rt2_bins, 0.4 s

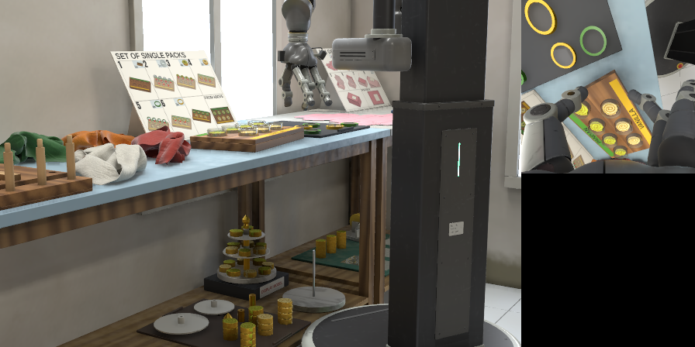R 397 131 113, 4 1 -100, -100 -4 -4, 70, tips 0 -48 175, 30 123 159, 0 46 177, -30 125 157. Base. Camera -1517 1248 277, 87 -45 -17, -46 -89 -1

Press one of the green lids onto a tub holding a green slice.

0 155 77 103 128 127 91 137 128 128 128 128 128 128 128 128 128 128 128 128 128 128 128
